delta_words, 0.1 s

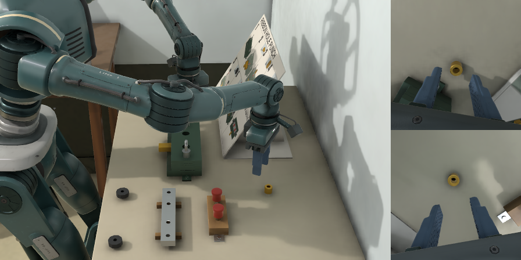R 160 798 1146, -1 100 1, -44 0 -90, 41. L -22 825 1460, 0 100 0, 93 0 36, 41. Base. Camera 1673, 0 52 85, 100 0 0

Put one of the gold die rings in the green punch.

R right 20 down 19 near 11 cw 2 L right 0 B500500500
